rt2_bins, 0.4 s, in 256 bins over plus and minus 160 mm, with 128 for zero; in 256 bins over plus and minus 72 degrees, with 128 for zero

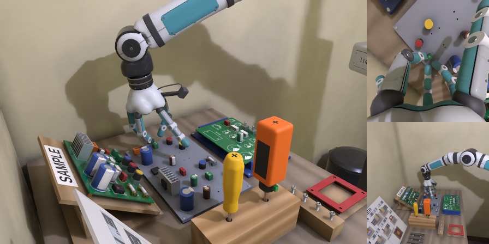R 749 -72 40, -13 -5 -99, 93 35 -14, 20, tips 0 -18 147, 111 -36 131, 10 15 147, -11 15 147, -113 -37 129. Base. Camera 790 604 420, -16 -88 -45, -98 19 -3

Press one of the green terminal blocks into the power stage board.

0 128 128 119 128 128 128 222 128 128 128 128 128 128 128 128 128 128 128 128 129 128 129 128 128 128
